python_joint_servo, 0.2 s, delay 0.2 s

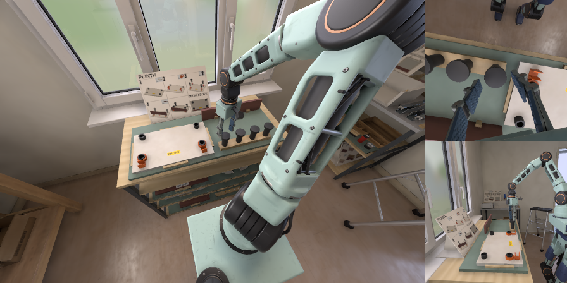R joints 59 27 55 118 -29 50 -12, 427 -93 148, 0 0 -100, -41 91 0, 66. Torso joints 426. Base. Head -17 52. Camera -8 112 675, 59 -18 -79, -30 -95 0
arm.servo_j([1.035, 0.466, 0.961, 2.065, -0.501, 0.867, -0.212])
arm.gripper.move(0.066)
torso.move(0.426)
base.move(0.000, 0.000, 0.000)
head.move(-0.304, 0.906)

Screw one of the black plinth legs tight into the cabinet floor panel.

arm.servo_j([0.988, 0.518, 0.906, 2.092, -0.576, 0.795, -0.144])
